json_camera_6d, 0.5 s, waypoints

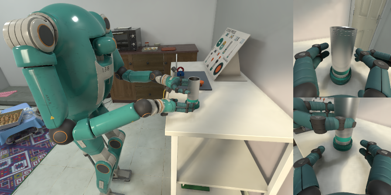R 175 28 743, 81 -6 59, 58 24 -78, 90, tips 0 -54 146, 12 53 147, -12 53 147. L 219 -41 746, 70 34 -63, -71 37 -60, 68, tips 0 44 145, 12 -41 146, -12 -41 146. Base. Camera 1205, -7 -88 -47
{"right": {"position": [0.175, 0.028, 0.743], "rotation": [0.099, -0.969, -0.228, 0.583, 0.242, -0.776], "gripper": 0.090, "thumb": [0.000, -0.054, 0.146], "index": [0.012, 0.053, 0.147], "middle": [-0.012, 0.053, 0.147]}, "left": {"position": [0.219, -0.041, 0.746], "rotation": [-0.033, -0.866, -0.499, -0.711, 0.371, -0.597], "gripper": 0.068, "thumb": [0.000, 0.044, 0.145], "index": [0.012, -0.041, 0.146], "middle": [-0.012, -0.041, 0.146]}, "base": [0.000, 0.000, 0.000]}

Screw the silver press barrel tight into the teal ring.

{"right": {"position": [0.180, 0.029, 0.746], "rotation": [0.100, -0.969, -0.227, 0.583, 0.242, -0.776], "gripper": 0.090, "thumb": [0.000, -0.055, 0.146], "index": [0.012, 0.053, 0.147], "middle": [-0.012, 0.053, 0.147]}, "left": {"position": [0.218, -0.071, 0.728], "rotation": [0.089, -0.651, -0.754, -0.912, 0.251, -0.325], "gripper": 0.077, "thumb": [0.000, 0.048, 0.145], "index": [0.012, -0.046, 0.146], "middle": [-0.012, -0.046, 0.146]}, "base": [0.000, 0.000, 0.000]}
